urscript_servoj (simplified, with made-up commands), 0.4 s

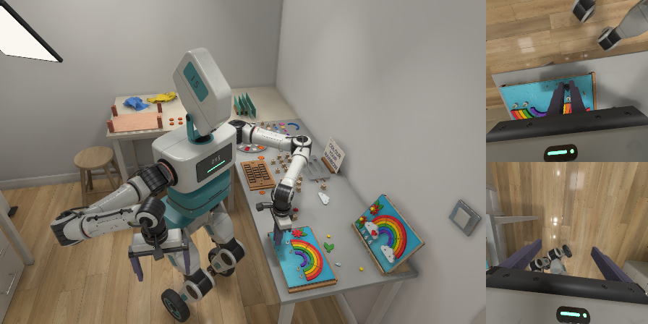R joints 142 83 -113 113 107 -114 72, 330 -420 233, 0 0 -100, -64 -77 0, 128. L joints 92 18 -94 93 -88 87 -53, 449 36 57, 0 0 -100, -79 61 0, 14. Torso joints 301. Base. Camera 859 -707 1064, -51 63 -59, 77 64 2
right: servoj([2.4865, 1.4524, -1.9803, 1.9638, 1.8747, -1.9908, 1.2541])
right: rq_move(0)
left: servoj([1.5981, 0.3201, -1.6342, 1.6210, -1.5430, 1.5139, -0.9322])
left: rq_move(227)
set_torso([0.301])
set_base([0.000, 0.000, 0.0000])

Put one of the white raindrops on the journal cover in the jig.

left: servoj([1.5719, 0.3185, -1.6523, 1.6189, -1.5695, 1.4892, -0.9318])
left: rq_move(255)
set_base([0.000, 0.000, -0.0004])
